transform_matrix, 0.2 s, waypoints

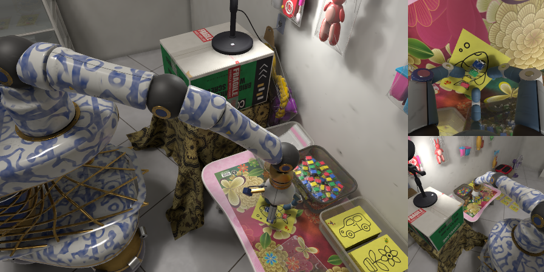R 604 -305 268, 5 -3 -100, 73 69 2, 44, tips 0 -30 133, 26 15 132, -26 15 132. Camera 257 -671 1089, 22 65 -72, 94 -35 -3
matrix: -0.684 0.728 0.052 0.604 0.727 0.685 -0.033 -0.305 -0.060 0.015 -0.998 0.268; gripper: 0.044; thumb: 0.000 -0.030 0.133; index: 0.026 0.015 0.132; middle: -0.026 0.015 0.132

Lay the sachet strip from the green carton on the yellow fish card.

matrix: -0.684 0.728 0.052 0.603 0.727 0.685 -0.033 -0.305 -0.060 0.016 -0.998 0.279; index: 0.027 0.015 0.132; middle: -0.026 0.015 0.133
